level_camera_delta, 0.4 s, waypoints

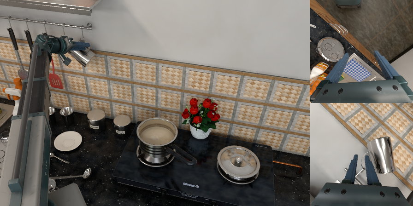R -326 671 1250, 53 42 74, -75 64 17, 22. L -973 809 761, 0 100 0, -83 0 -56, 80. Camera 2014, 0 63 78, 100 0 0

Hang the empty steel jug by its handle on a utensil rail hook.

R481499430500500500552 L500500500
